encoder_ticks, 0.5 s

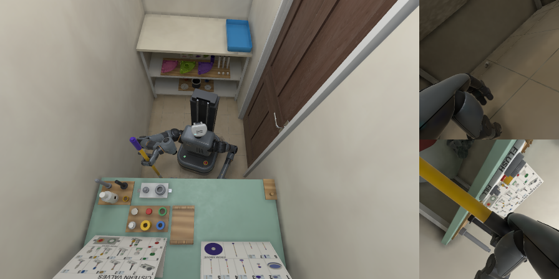R joints 104 66 -45 113 31 -114 -28, 490 -261 913, 38 -92 -4, 92 38 -2, 33, tips 17 -10 123, 24 40 66, 6 39 66, -13 36 60. L joints -31 28 -5 117 9 -39 21, 418 372 108, 15 2 -99, -98 -10 -15, 46, tips 17 -15 123, 26 -78 125, 6 -78 124, -15 -79 121. Torso joints 22. Base. Camera 742 224 2051, -44 -7 -90, -29 96 6
3226,2796,1541,3330,2402,749,1732,33,17,-10,123,24,40,66,6,39,66,-13,36,60,1699,2370,1992,3383,2149,1605,2292,46,17,-15,123,26,-78,125,6,-78,124,-15,-79,121,22,0,0,2048

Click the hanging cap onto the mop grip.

3230,2793,1543,3326,2405,745,1734,35,17,-10,123,24,42,63,6,42,61,-13,38,58,1697,2370,1993,3383,2149,1609,2291,46,17,-16,123,26,-78,124,6,-79,124,-15,-79,121,23,57,-4,1950
